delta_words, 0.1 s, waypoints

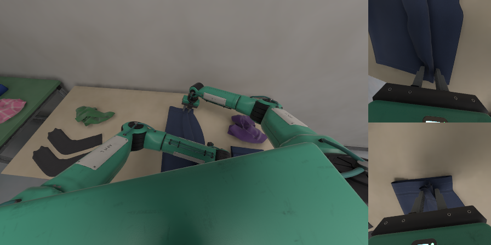R 15 713 561, -29 96 2, 95 29 -10, 28. L 94 716 147, -29 96 3, 95 29 -11, 28. Base. Head -11 57. Camera 1547, 0 84 54, 100 0 0

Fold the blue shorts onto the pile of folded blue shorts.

R right 14 near 2 L right 15 near 1 B500500500 E498499
